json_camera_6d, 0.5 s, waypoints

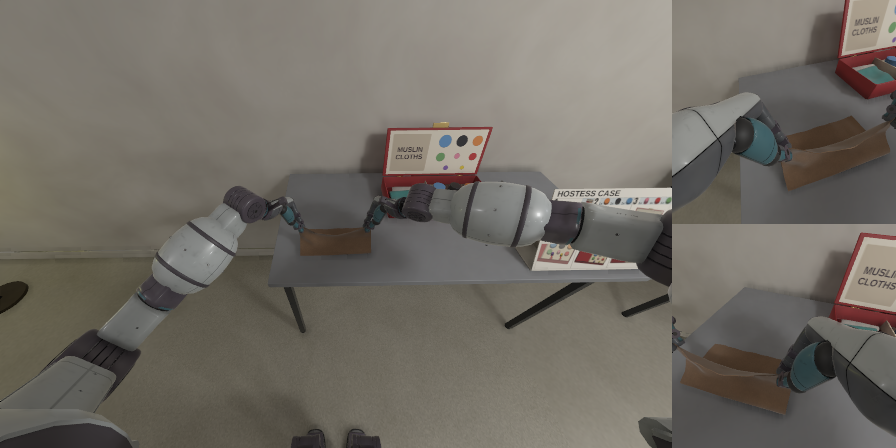R 116 5 825, -43 66 61, 0 -68 74, 0, tips 19 46 154, 27 61 154, 9 56 78. L -132 9 822, 44 66 60, 1 67 -74, 0, tips 22 -49 155, 27 -64 155, 9 -56 79. Base. Head 0 48. Camera 733, 0 -67 -74
{"right": {"position": [0.116, 0.005, 0.825], "rotation": [-0.903, -0.315, -0.291, -0.001, -0.678, 0.735], "gripper": 0.000, "thumb": [0.019, 0.046, 0.154], "index": [0.027, 0.061, 0.154], "middle": [0.009, 0.056, 0.078]}, "left": {"position": [-0.132, 0.009, 0.822], "rotation": [0.897, -0.337, -0.286, 0.014, 0.669, -0.743], "gripper": 0.000, "thumb": [0.022, -0.049, 0.155], "index": [0.027, -0.064, 0.155], "middle": [0.009, -0.056, 0.079]}, "base": [0.000, 0.000, 0.000], "head": [0.000, 0.837]}

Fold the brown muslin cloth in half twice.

{"right": {"position": [0.117, 0.002, 0.881], "rotation": [-0.906, -0.362, -0.221, -0.002, -0.517, 0.856], "gripper": 0.000, "thumb": [0.023, 0.065, 0.149], "index": [0.028, 0.049, 0.149], "middle": [0.009, 0.056, 0.078]}, "left": {"position": [-0.132, 0.006, 0.878], "rotation": [0.895, -0.389, -0.219, 0.010, 0.509, -0.861], "gripper": 0.001, "thumb": [0.023, -0.067, 0.149], "index": [0.028, -0.049, 0.149], "middle": [0.009, -0.055, 0.081]}, "base": [0.001, 0.000, 0.000], "head": [0.002, 0.836]}
